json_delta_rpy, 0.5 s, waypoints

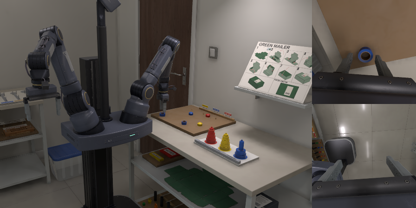R 280 -429 327, 0 0 -100, 0 -100 0, 110. L -136 508 66, 0 0 -100, 95 -31 0, 55. Base. Camera 1526 -768 754, -77 56 -30, 59 81 1

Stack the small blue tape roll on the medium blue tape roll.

{"left": {"position": {"x": 3.8, "y": -6.0, "z": -25.5}}, "base": {"forward": -0.1, "left": 0.0, "turn_left": 0.0}}
